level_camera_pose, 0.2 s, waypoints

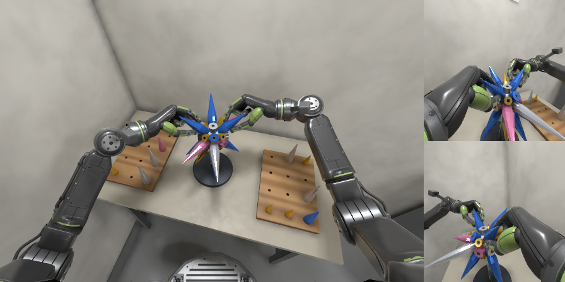R 53 416 394, -77 55 -32, -60 -46 65, 13, tips 19 24 125, 16 59 124, 7 45 63, -10 43 56, -22 42 51. L -52 416 373, 82 58 6, -26 46 -85, 7, tips 14 -36 123, 17 -70 126, 6 -46 62, -10 -43 56, -22 -41 51. Base. Head 0 52. Camera 1417, 0 79 61, 100 0 0
R513604349423555468440454565013t500500500i500500500m500500500r500500500l500500500 L487604343582558506474546415007t500500500i500500500m500500500r500500500l500500500 B500500500 E500500

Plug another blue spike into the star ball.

R513604351429556458431454556000t499535486i505477489 L488604341580557517486546412000t505476490i503533486
